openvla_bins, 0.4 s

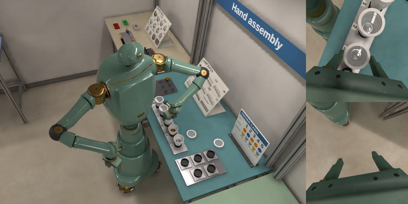R -244 403 1521, -2 67 74, 84 42 -36, 85. L 119 116 1873, -19 42 89, 86 -37 35, 74. Base. Camera 1547, 2 -68 -73

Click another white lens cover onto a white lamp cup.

128 128 128 128 128 128 197 128 126 126 126 128 128 199 128 128 128
